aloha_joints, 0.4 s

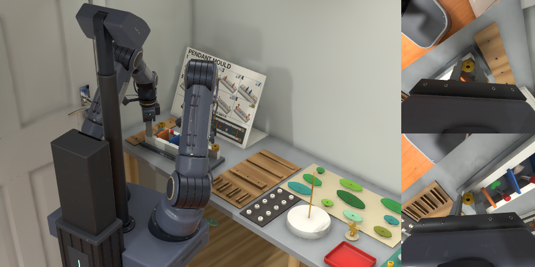R joints -46 40 -22 103 -5 49 -110, 415 -21 68, 0 1 -100, 63 78 0, 27. L joints -43 41 -62 106 20 49 109, 439 248 66, 0 1 -100, 74 67 0, 27. Torso joints 476. Camera -1077 -991 1236, 71 47 -52, 55 -84 0
[-0.745, 0.707, -1.079, 1.856, 0.346, 0.857, 1.897, 0.25, -0.795, 0.698, -0.380, 1.796, -0.086, 0.847, -1.917, 0.25, 0.476]

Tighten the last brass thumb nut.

[-0.601, 0.586, -0.840, 1.852, 0.098, 0.827, 1.187, 0.20, -0.963, 0.757, -0.616, 1.796, 0.130, 0.849, -1.171, 0.20, 0.476]
